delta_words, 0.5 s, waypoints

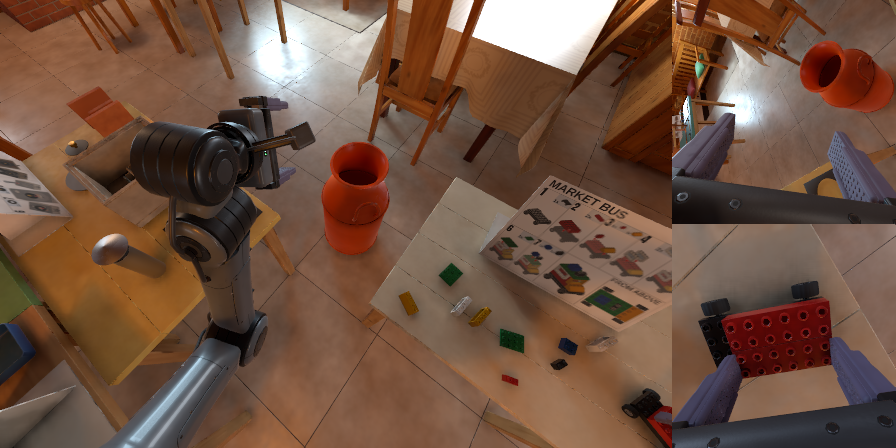R 798 735 -192, 0 100 0, 43 0 -90, 89. L -91 318 314, 23 61 76, 5 77 -64, 94. Base. Camera 798, 0 90 44, 100 0 0

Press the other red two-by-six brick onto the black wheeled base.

R near 1 tipaway 0 open 5 L left 1 up 1 B500500500
